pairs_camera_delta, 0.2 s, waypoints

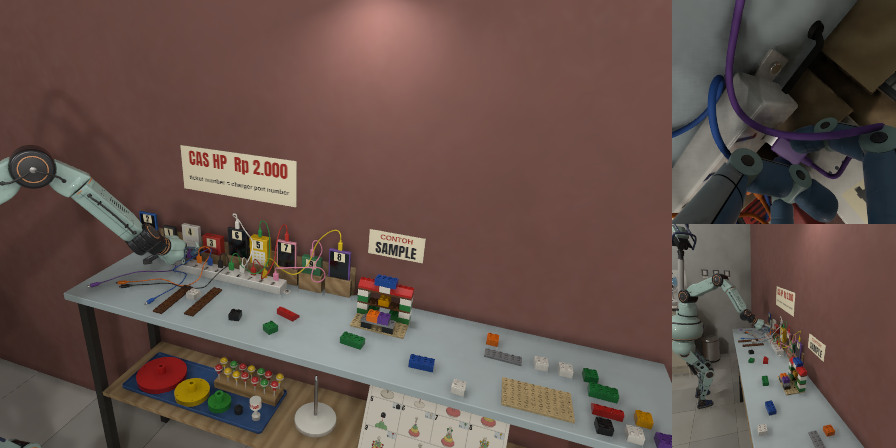R -512 111 1678, 26 26 93, 9 -97 24, 24, tips 0 27 99, 14 6 132, -16 7 134. Base. Camera 829, 4 -92 -39

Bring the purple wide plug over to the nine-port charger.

position x=-1 y=+1 z=-3 rotation rx=-1.2 ry=-0.3 rz=+0.5 grip=-15 thumb thumb_x=+0 thumb_y=+0 thumb_z=+0 index index_x=-4 index_y=+0 index_z=-3 middle middle_x=+4 middle_y=+0 middle_z=-3 | base forward=+0 left=+0 turn_left=+0.0
